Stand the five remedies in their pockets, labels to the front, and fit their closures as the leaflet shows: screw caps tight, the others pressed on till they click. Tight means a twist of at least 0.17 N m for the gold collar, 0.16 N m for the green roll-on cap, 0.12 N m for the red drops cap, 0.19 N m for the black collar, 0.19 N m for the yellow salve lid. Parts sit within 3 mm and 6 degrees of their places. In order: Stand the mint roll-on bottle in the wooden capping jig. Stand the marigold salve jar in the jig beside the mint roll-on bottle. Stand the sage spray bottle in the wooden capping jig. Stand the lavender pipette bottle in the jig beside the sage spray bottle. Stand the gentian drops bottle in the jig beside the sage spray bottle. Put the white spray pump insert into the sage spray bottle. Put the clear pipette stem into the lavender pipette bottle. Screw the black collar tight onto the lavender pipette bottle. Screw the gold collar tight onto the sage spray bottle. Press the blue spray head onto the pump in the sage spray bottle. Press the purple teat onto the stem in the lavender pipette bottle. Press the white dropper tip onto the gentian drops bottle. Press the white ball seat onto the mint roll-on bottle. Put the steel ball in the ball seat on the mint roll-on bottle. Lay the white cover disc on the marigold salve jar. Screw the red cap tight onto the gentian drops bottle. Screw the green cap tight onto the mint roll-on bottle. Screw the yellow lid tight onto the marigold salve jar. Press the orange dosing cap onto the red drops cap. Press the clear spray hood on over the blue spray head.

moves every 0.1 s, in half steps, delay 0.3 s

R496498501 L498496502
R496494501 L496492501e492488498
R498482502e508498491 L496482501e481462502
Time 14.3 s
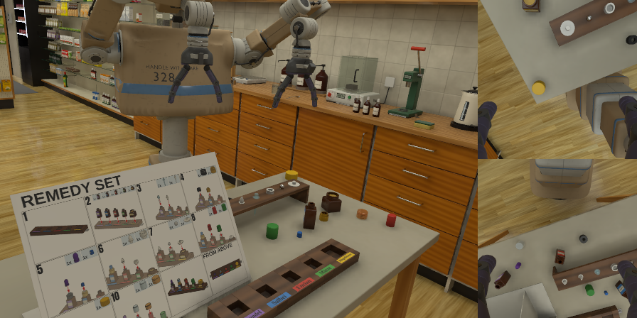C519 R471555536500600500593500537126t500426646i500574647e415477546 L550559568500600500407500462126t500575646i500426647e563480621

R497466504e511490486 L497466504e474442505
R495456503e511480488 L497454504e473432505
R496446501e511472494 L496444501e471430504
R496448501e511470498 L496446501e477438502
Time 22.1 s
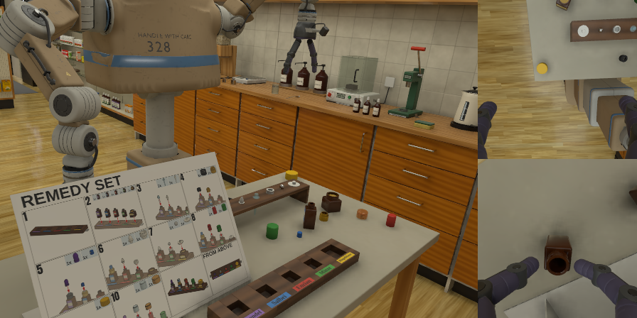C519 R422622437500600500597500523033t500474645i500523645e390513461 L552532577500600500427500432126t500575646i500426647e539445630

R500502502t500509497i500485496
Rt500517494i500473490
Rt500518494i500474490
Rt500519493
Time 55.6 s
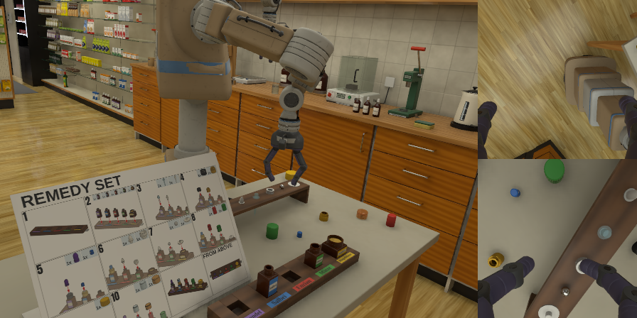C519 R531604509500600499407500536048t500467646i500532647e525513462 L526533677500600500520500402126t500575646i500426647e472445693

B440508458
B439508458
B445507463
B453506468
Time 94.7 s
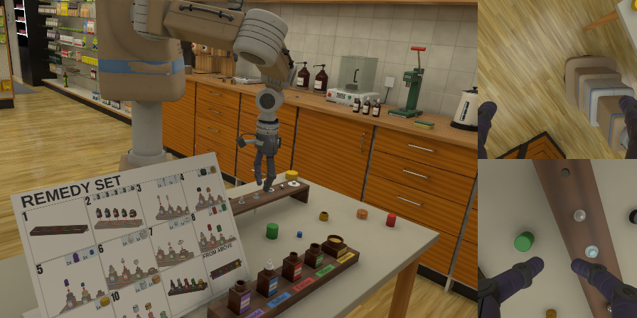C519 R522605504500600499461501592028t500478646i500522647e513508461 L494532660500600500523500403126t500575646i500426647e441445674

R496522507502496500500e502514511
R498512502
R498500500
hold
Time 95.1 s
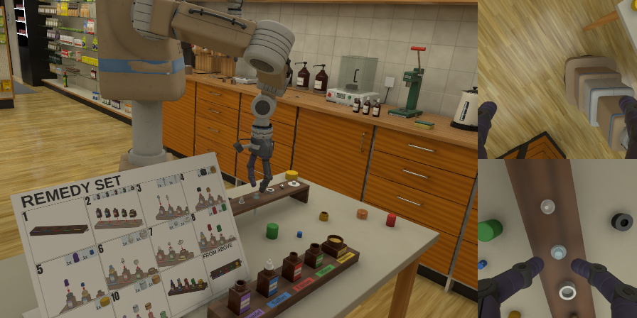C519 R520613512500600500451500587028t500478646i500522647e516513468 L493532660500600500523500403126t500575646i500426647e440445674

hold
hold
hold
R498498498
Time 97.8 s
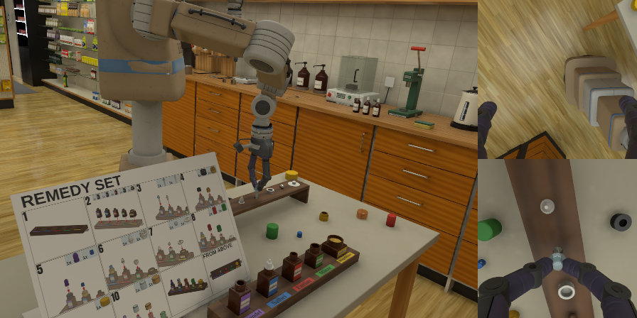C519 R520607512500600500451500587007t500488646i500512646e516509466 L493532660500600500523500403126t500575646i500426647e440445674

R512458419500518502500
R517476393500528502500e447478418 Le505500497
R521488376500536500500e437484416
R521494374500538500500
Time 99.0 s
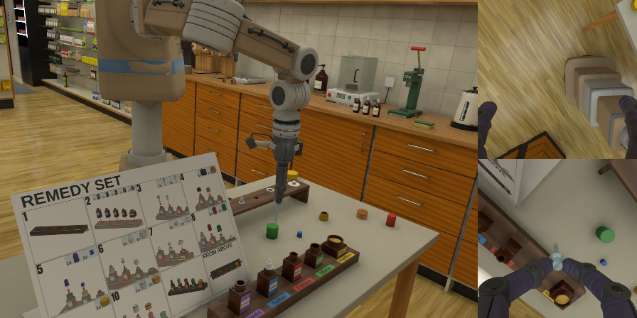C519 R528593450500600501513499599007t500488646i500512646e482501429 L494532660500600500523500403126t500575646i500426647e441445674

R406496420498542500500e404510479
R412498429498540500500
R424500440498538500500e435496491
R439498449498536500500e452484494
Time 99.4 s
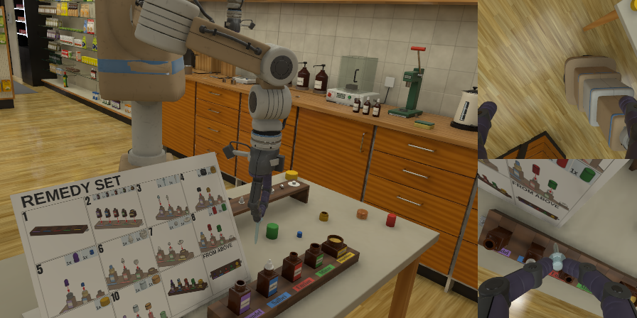C519 R509593426500600500548500588007t500488646i500512646e460502422 L493532659500600500523500403126t500575646i500426647e441445674

R453496460498530500500
R468496475500520500500
R480496488500512502500
R491496496
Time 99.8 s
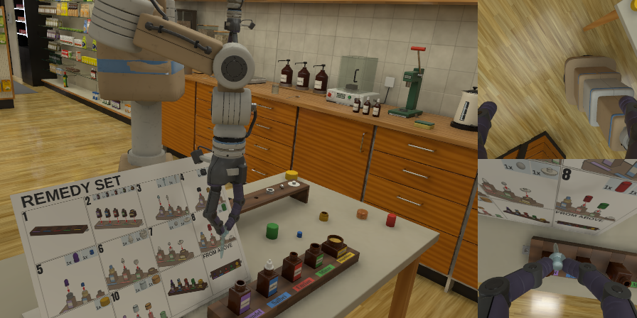C519 R496593415500600500567500574007t500488646i500512646e448500421 L493532659500600500523500403126t500575646i500426647e441445674

hold
hold
hold
hold
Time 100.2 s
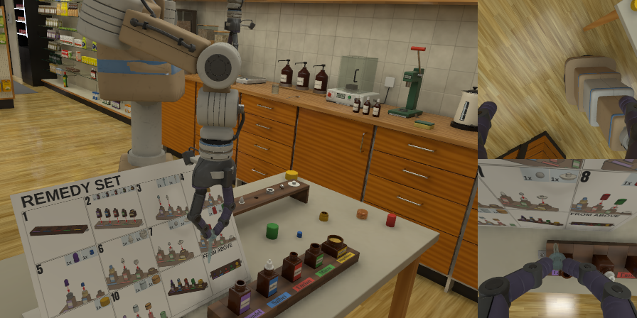C519 R493593413500600499573501569007t500488646i500512646e446500421 L494532660500600500523500403126t500575646i500426647e441445674

hold
R497496504
hold
R498496502500500498500
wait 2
B498498504
B491492515
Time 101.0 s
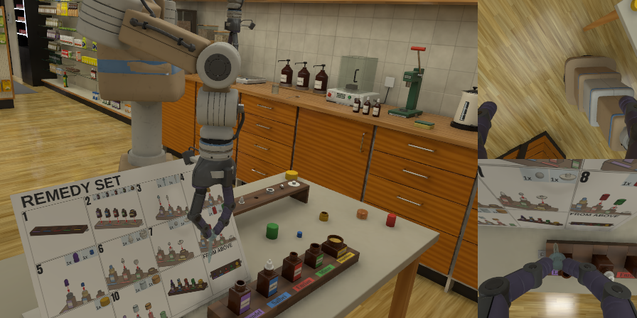C519 R493593413500600500573500569007t500488646i500512646e446500421 L493532660500600500523500403126t500575646i500426647e441445674

B482484529
R493500496 B475477542
B470472550
B468470553
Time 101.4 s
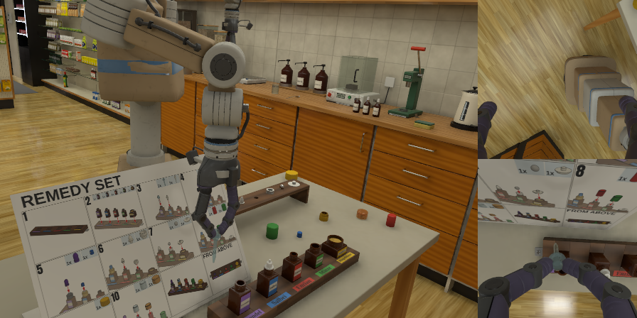C519 R498593413500600499569500572007t500488646i500512646e449500418 L486533659499600500528500404126t500575646i500426647e432445670

B469472551
B473476545
B481482534
B489490518
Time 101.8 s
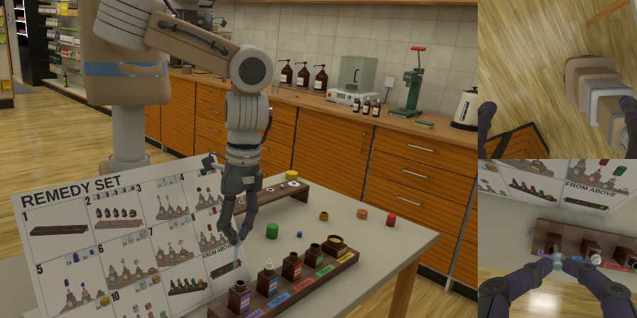C519 R509593408500600500557500582007t500488646i500512646e461500407 L460532650500600500542500409126t500575646i500426647e406445654

hold
hold
hold
hold
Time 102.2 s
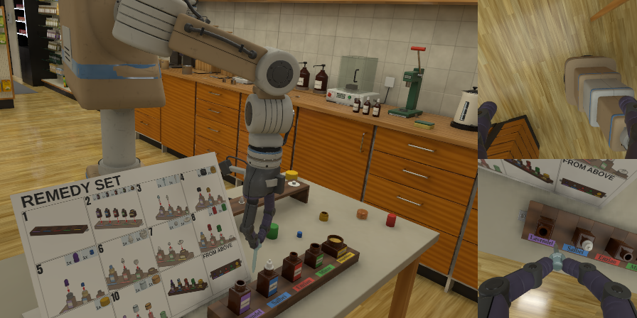C519 R515593408500600500552500585007t500488646i500512646e467500404 L450532646500600500548500412126t500575646i500426647e396445647

hold
hold
R496496501
hold
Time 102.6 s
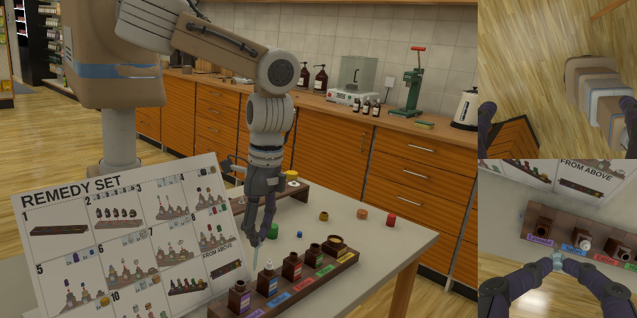C519 R515593408500600500552500585007t500488646i500512646e467500404 L451532646500600500548500412126t500575646i500426647e396445646

hold
R496496499500498500500
R487496495500490500500
R478498489500482500500
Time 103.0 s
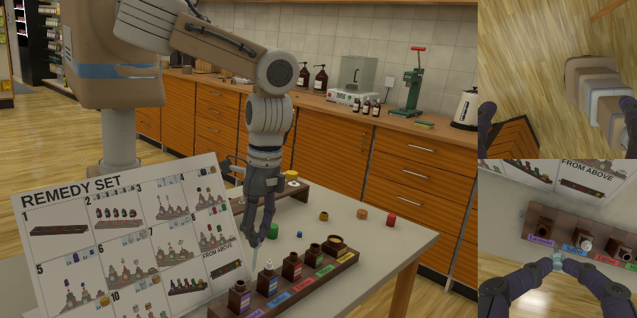C519 R515593408500600500552500585007t500488646i500512646e467500404 L451532646500600500548500412126t500575646i500426647e396445647

R472498486500474500500
R468500485500472500500
R476504489500480498500
R485506493
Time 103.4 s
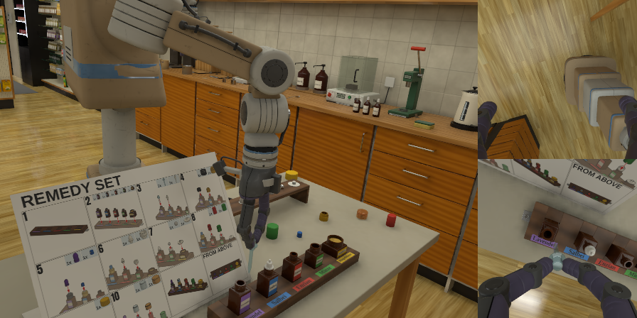C519 R510593406500600500539500592007t500488646i500512646e463499403 L451532646500600500547500412126t500575646i500426647e396445647

R492502498500498500500
hold
R498498502
hold
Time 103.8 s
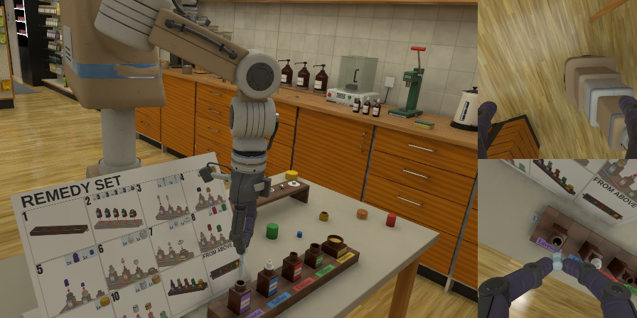C519 R508595404501600500532500595007t500488646i500512646e461499403 L451532646500600500548500412126t500575646i500426647e396445647

hold
R498502500505500497500
R498508500507500493500
R496512499505500495500
R496518499
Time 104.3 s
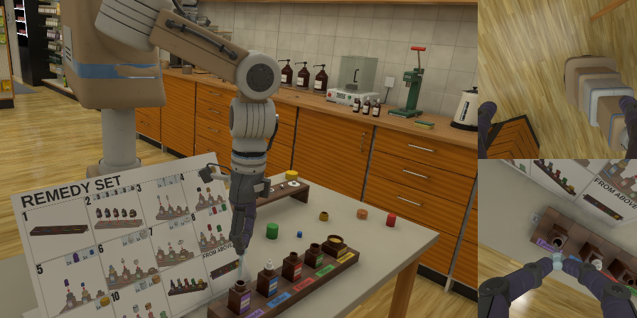C519 R508595404501600501532498595007t500488646i500512646e460499403 L451532646500600500547500412126t500575646i500426647e396445647

R498526502
R498530502
R498532502
R496532501e516516501
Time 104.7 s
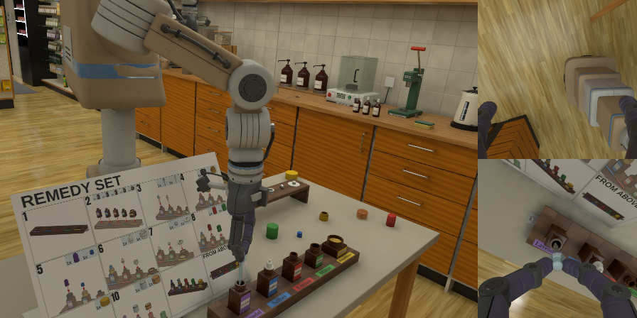C519 R508601404503600504532496595007t500488646i500512646e461500403 L451532646500600500548500412126t500575646i500426647e396445647

R496534501e514518503
R498530500
R498522502
R496514501
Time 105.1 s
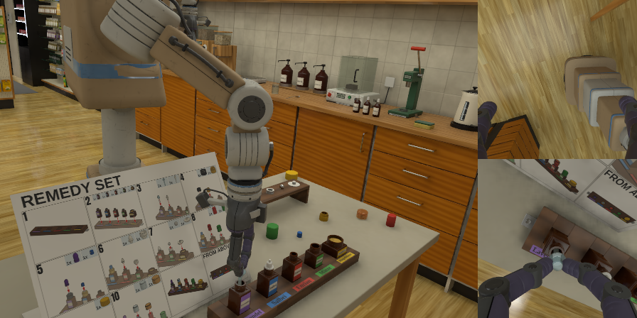C519 R508609404503600504532495595007t500488646i500512646e464503403 L451532646500600500547500412126t500575646i500426647e396445647

hold
hold
hold
hold
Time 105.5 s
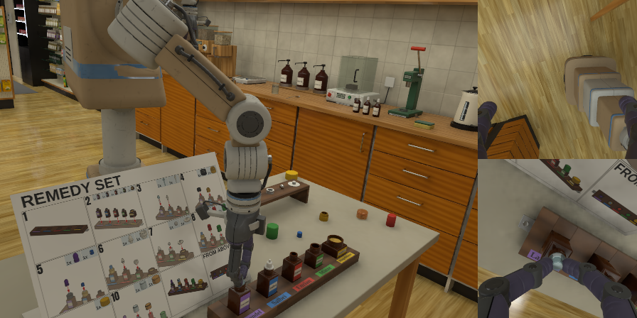C519 R508612404503600504532496595007t500488645i500511646e466504404 L451532646500600500548500412126t500575646i500426647e396445647

Rt500505498i500492497
R498496502t500500501i500499500
R498494502t500498500i500502500
R496490501t500499500i500501500
R496478501t500498499i500502499
R499466504t500496500i500504500
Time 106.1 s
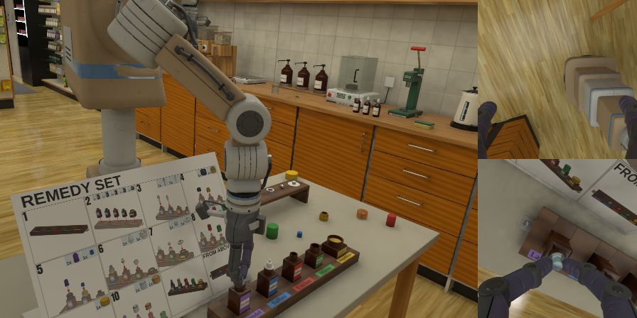C519 R508612404503600504532496595009t500487646i500513647e466504404 L451532646500600500547500412126t500575646i500426647e396445646

R512464523500496500500t500484500i500516500
R523470548500490500500
R538480573500482500500
R551490592500474500500t500496500i500505500
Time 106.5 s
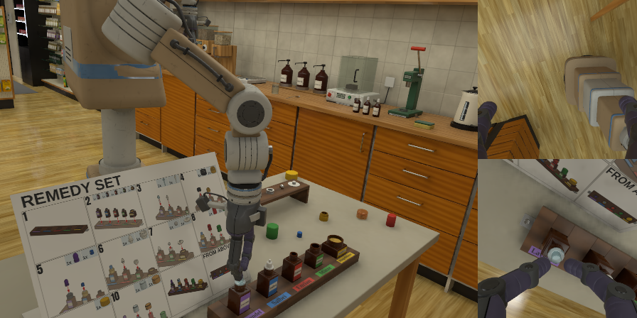C519 R509606406503600504531495595022t500480646i500518647e464502403 L451532646500600500548500412126t500575646i500426647e396445647

R555496603498466500500
R556496609498462498500
R548496614500458498500
R536496615500458500500
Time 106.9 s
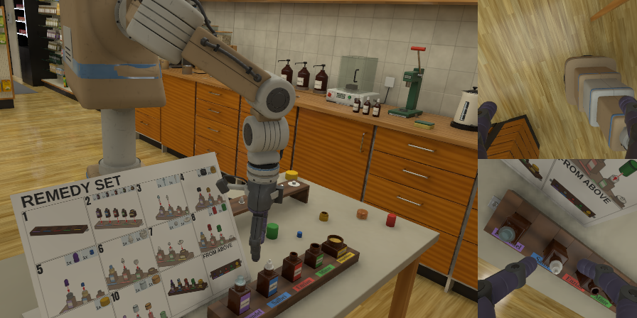C519 R520604425503600503513496599043t500470646i500529647e477502407 L451532646500600500548500412126t500575646i500426647e396445646

R513496617498458500500
R492496621498458500500e573498553
R472496619500458500500e566500558
R462496617500458498500e564500566
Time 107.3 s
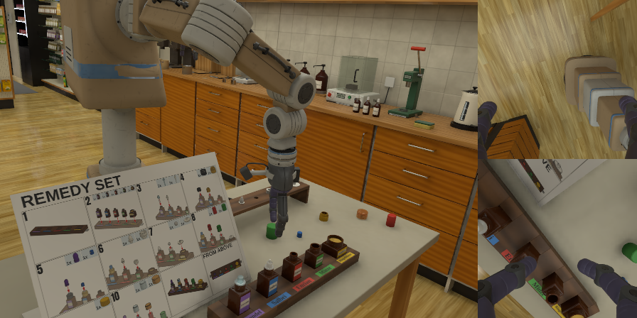C519 R527604453502600503477498597043t500470646i500529647e495503417 L451532646500600500547500412126t500575646i500426647e396445647

R454496615500458500500
R454496619498456500500
R452498617498456500500
R452500615500458500500
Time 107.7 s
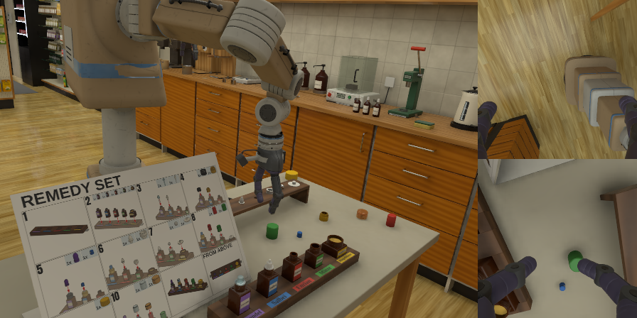C519 R521604476502600502451499587043t500470646i500529647e509503431 L451532646500600500548500412126t500575646i500426647e396445647

R452506615500458502500e545512630
R453516611500460502500e532514635
R455528611500458500500e516530634
R457540603500458500500e499540624
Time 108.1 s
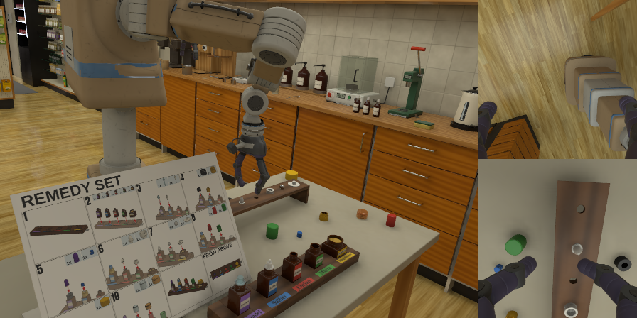C519 R511605501501600501426500567043t500470646i500530647e521506456 L451532647500600500548500412126t500575646i500426647e396445647

R462550588500460500500
R470556567500464500500
R481556545500470500500
R489550524500480500500
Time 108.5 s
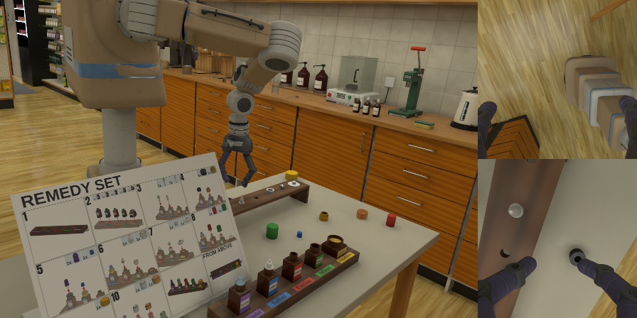C519 R501616526500600500407500537043t500470646i500530647e522514484 L451532647500600500547500412126t500575646i500426647e396445646

R494538511500488498500
R498526502
R500512498
R501502496502500500500
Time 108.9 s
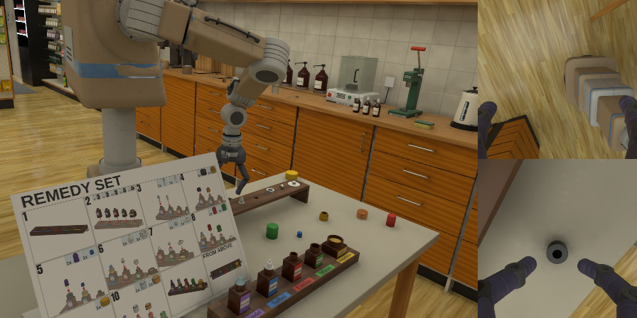C519 R499626531500600499403501524043t500470646i500530647e518522493 L451532647500600500547500412126t500575646i500426647e396445647

hold
R498498498
hold
hold
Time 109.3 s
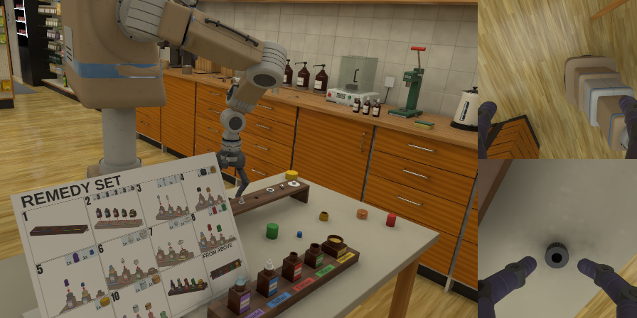C519 R499627531500600500403500524043t500470646i500530647e518523493 L451532647500600500547500412126t500575646i500426647e396445647

hold
R499498496
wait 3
R498508498t500502500i500497500
R498516498t500507499i500489498
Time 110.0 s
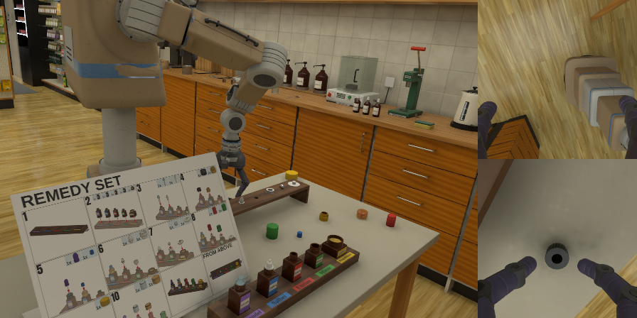C519 R499627531500600500403500524043t500470646i500530647e518523493 L451532647500600500547500412126t500575646i500426647e396445647

R498520498t500502499i500496499
R501518496t500508498i500489497
R498514498t500503501i500497501
R498506498
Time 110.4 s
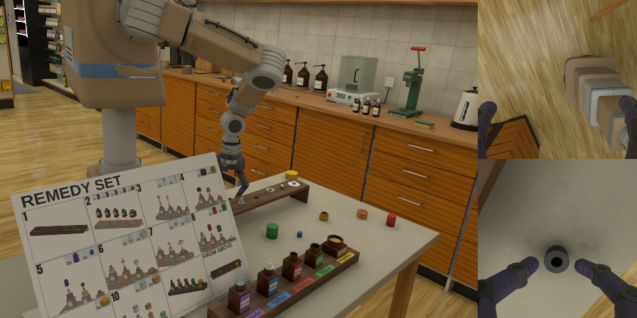C519 R499631531500600500403500524032t500474645i500523646e517525493 L451532647500600500547500412126t500575646i500426647e396445647

R498502498t500500501i500500501
Rt500506497i500490496
Rt500512495i500481492
Rt500514495i500480492
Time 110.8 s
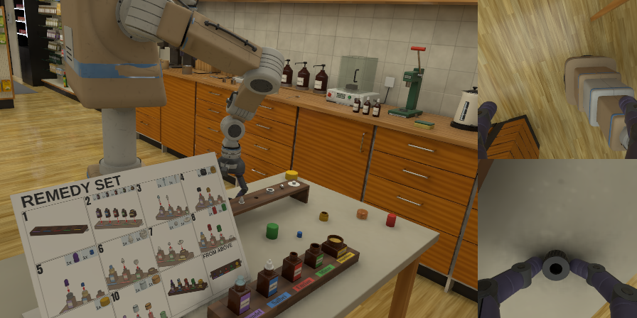C519 R499633531500600500403500524027t500477646i500521646e516527493 L451532647500600500547500412126t500575646i500426647e396445647

R498496498t500515495i500480492
R498492498
R498482498i500480492
R499468494500498500500
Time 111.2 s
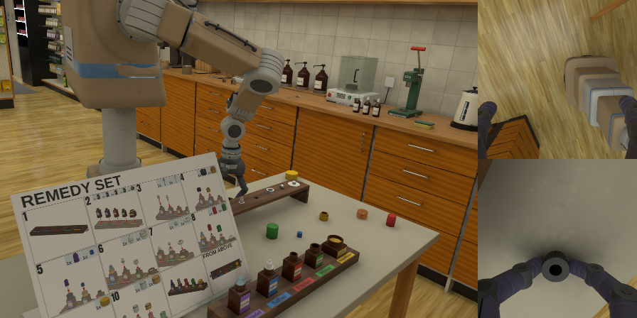C519 R499633531500600500403500524023t500479645i500518645e516527493 L451532647500600500547500412126t500575646i500426647e396445647

R506448483500494500500e519456487
R510430469500490500500e524444472
R519424447500484500500e525440446
R528422424500478502500
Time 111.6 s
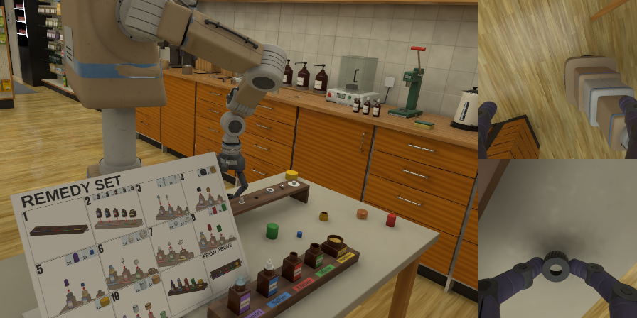C519 R500624528501600500402500521023t500479645i500518645e519521491 L451532647500600500547500412126t500575646i500426647e396445647

R535430405498474502500
R539444396498470500500
R538456391500468500500
R541466388500468502500e473474370
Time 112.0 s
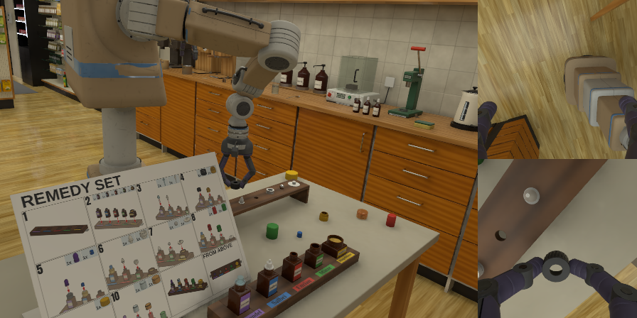C519 R507609512501600500400501504023t500479645i500518645e523508475 L451532647500600500547500412126t500575646i500426647e396445647

R541476386498470502500e460488374
R541484386498470500500
R543490388498470500500
R541494386498470500500
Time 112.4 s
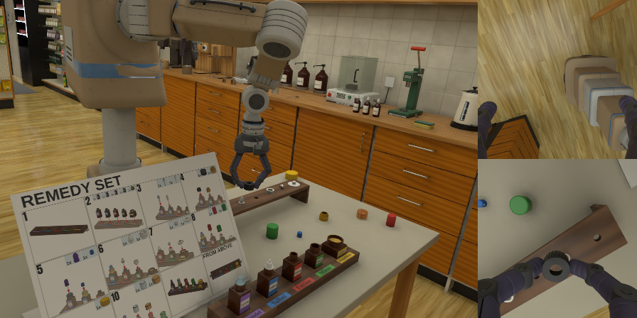C519 R515603490500600501401500483023t500479645i500518645e518502446 L451532646500600500547500412126t500575646i500426647e396445647

R540498384498468500500
R536498385500468498500
R522498382498468498500
R506496379498468498500
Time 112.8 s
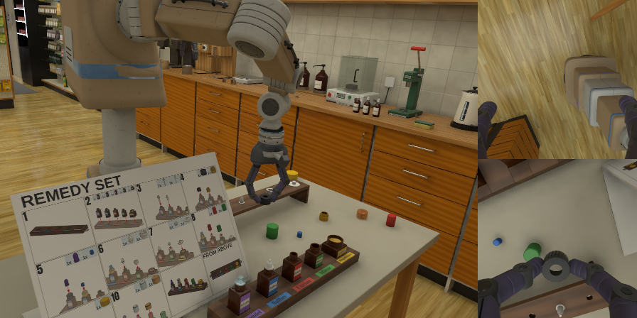C519 R525602465499600500408499461023t500479645i500518645e505501426 L451532646500600500547500412126t500575646i500426647e396445647

R481496384498468498500
R459496388498468500500
R446498391498470500500
R442498394498470500500
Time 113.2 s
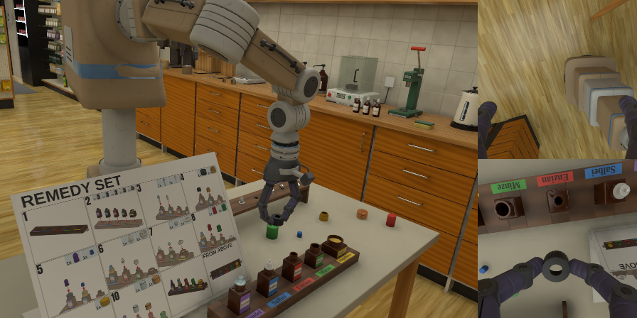C519 R526602439500600501419501441023t500479645i500518645e489503413 L451532646500600500547500412126t500575646i500426647e396445647

R444498405498470500500
R450500416498472500500
R459506431498478500500
R469512451500486500500e476504495
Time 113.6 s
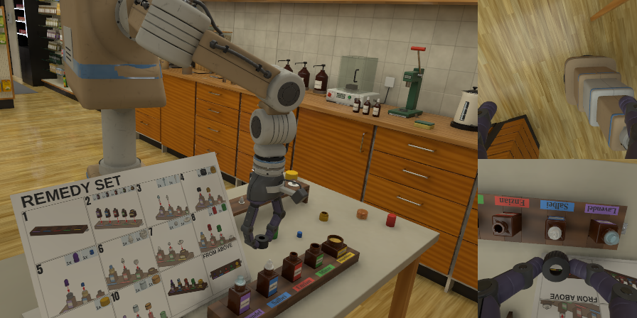C519 R513602414500600500437500423023t500479645i500518645e471504405 L451532646500600500548500412126t500575646i500426647e396445647

R480516469500492500500
R490514488
R495508495
hold
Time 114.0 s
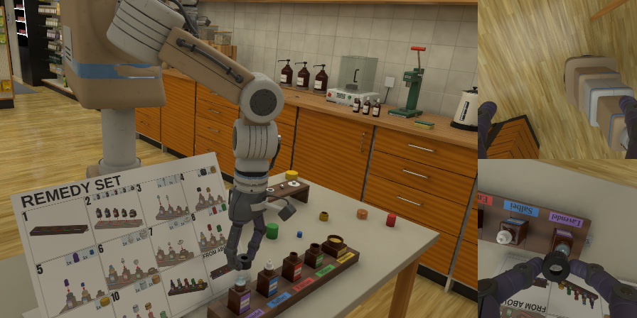C519 R508605405499600501444500417023t500479645i500518645e465504404 L451532646500600500548500412126t500575646i500426647e396445647

R498496502498500498500
hold
hold
hold
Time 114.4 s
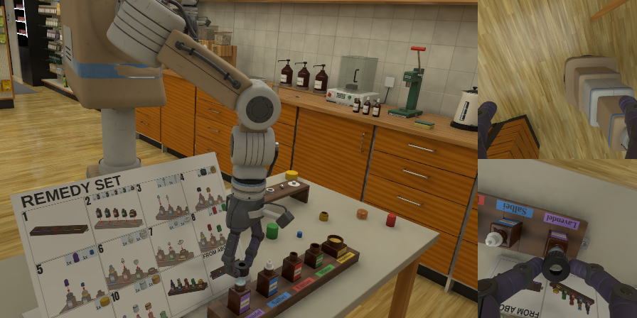C519 R508606404500600500444500417023t500479645i500518645e465504404 L451532646500600500547500412126t500575646i500426647e396445647

hold
R497498504
R497498505
hold
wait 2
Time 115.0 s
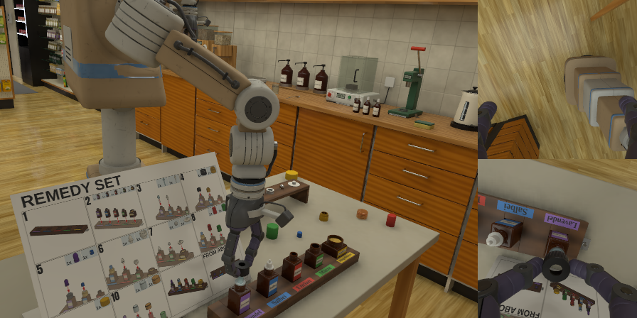C519 R508606404500600500444500417023t500479645i500518645e464504404 L451532646500600500547500412126t500575646i500426647e396445647

R496502497
R496508497
R498512500
R498516500
R498520502
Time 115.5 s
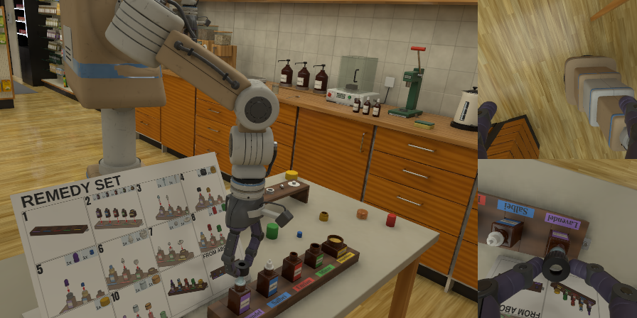C519 R508607404500600500444500417023t500479645i500518645e465504404 L451532646500600500547500412126t500575646i500426647e396445647

R498520502
R498516500
R496508499500506500500
R496502501500534500500e500512500
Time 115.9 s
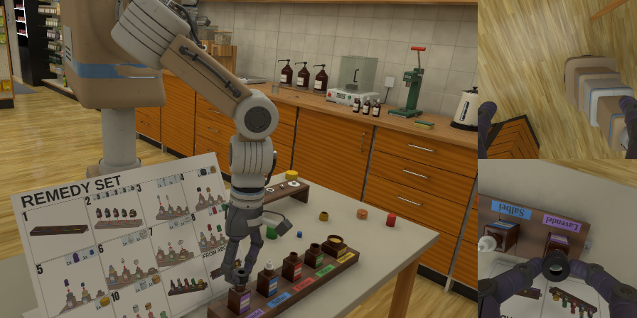C519 R508612404500600500444500417023t500479645i500518645e468505404 L451532646500600500547500412126t500575646i500426647e396445647

R496500501500566500500
R496498501500592500500
R496498501500608500500e488522500
R496500501500612500500
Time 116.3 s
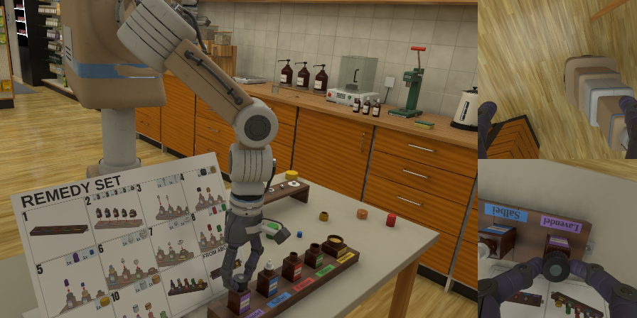C519 R508614404500600500431500428023t500479645i500518645e468507404 L451532646500600500547500412126t500575646i500426647e396445646

R494500501500612500500e484526501
R494498501500616500500
R496498501500614500500e487528504
R495500503500616500500
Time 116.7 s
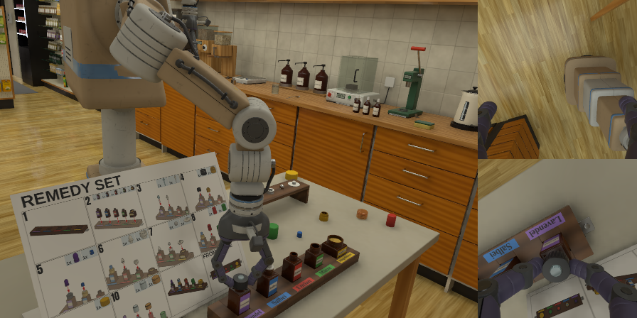C519 R508614404500600500401500511023t500479645i500518645e464512404 L451532646500600500547500412126t500575646i500426647e396445646

R495500503500616502500e491532506
R495498503500616502500
R497500504500614500500
R498500502500612500500
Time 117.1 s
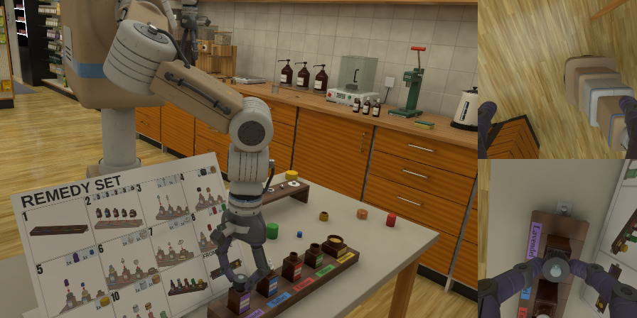C519 R508614405501600500435500576023t500479645i500518645e461518405 L451532646500600500547500412126t500575646i500426647e396445647

R498498502500616500500e504506503
R498498502502616500500
R498500502502614500500e504498501
R498500502500616500500e504496499
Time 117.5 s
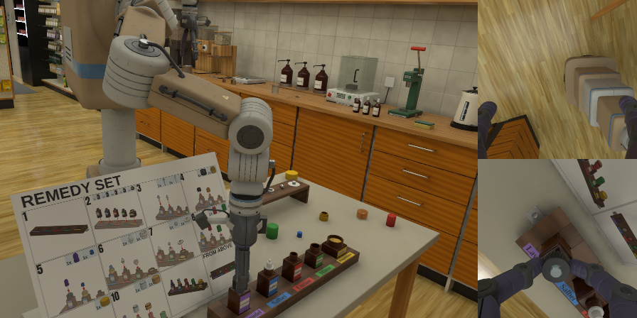C519 R508614405500600500526500596023t500479645i500518645e460521406 L451532646500600500547500412126t500575646i500426647e396445647

R498498500500614500500
R498498500500612500500e504500501
R500500500500616500500
R498500500500614500500e502500500
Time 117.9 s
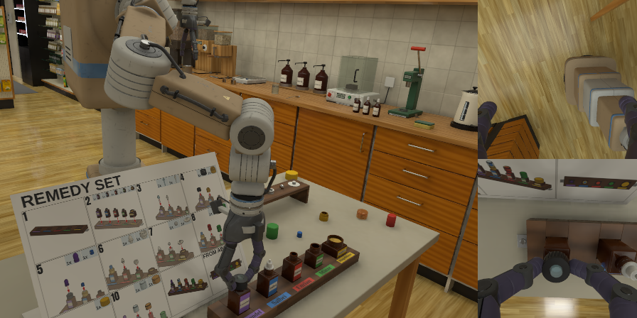C519 R508614405500600500590500543023t500479645i500518645e461522406 L451532646500600500547500412126t500575646i500426647e396445647

R498498500500616498500e500496498
R498498500500614498500
R498500500500608500500e504500501
R498500500500588500500
